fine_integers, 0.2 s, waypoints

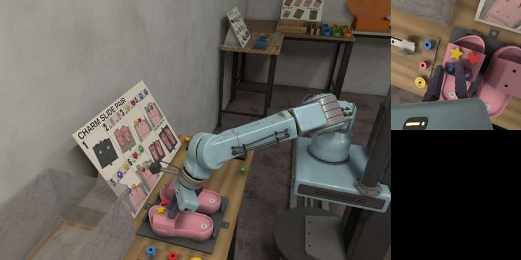R 513 600 90, 45 26 -85, 49 -87 -1, 24. Base. Camera 272 1150 673, 26 -82 -50, -95 -30 0
51308,60027,8963,-27997,-7258,-7812,2373,0,0,0

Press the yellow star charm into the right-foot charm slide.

51523,59019,10163,-27992,-7241,-7815,2373,0,-6,0
